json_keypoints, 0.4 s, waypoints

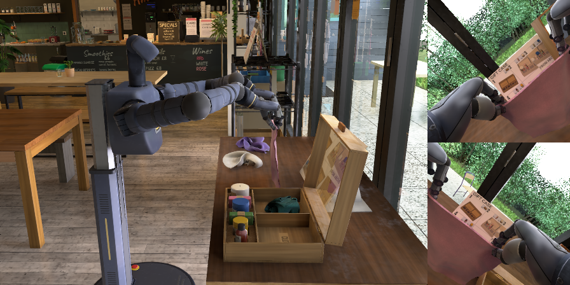R 620 -80 296, 34 5 -94, 93 13 34, 0, tips 15 37 125, 26 50 126, 8 51 127, -10 43 56, -22 42 51. L 620 125 294, 34 -5 -94, -93 13 -34, 0, tips 15 -37 126, 25 -48 125, 6 -53 127, -10 -43 56, -22 -41 51. Base. Camera 470 -1740 743, -6 95 -30, 100 6 -2
{"right": {"points": [579.3, -86.1, 408.8, 610.6, -81.3, 292.6, 629.2, -78.7, 299.4], "thumb": [15.3, 37.1, 125.1], "index": [25.8, 49.9, 125.6], "middle": [8.3, 51.4, 127.2], "ring": [-10.2, 43.0, 56.0], "little": [-21.9, 41.8, 51.1]}, "left": {"points": [579.3, 130.9, 407.1, 610.7, 126.7, 290.9, 629.3, 124.1, 297.7], "thumb": [15.5, -37.3, 125.8], "index": [24.7, -47.8, 124.9], "middle": [6.2, -53.3, 127.2], "ring": [-10.3, -43.1, 56.1], "little": [-21.7, -41.4, 51.3]}, "base": [0.0, 0.0, 0.000]}

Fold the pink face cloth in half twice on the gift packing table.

{"right": {"points": [579.3, -86.4, 408.8, 610.6, -81.6, 292.7, 629.2, -78.9, 299.5], "thumb": [17.3, 60.1, 116.2], "index": [20.7, 38.4, 121.5], "middle": [4.9, 38.7, 120.1], "ring": [-9.6, 41.9, 56.1], "little": [-21.5, 41.7, 51.0]}, "left": {"points": [579.7, 131.4, 407.3, 610.7, 127.0, 291.0, 629.3, 124.4, 297.8], "thumb": [17.4, -63.2, 115.8], "index": [20.6, -38.1, 121.0], "middle": [4.9, -39.7, 120.1], "ring": [-10.5, -43.5, 55.8], "little": [-21.3, -41.4, 51.3]}, "base": [0.0, 0.0, 0.001]}
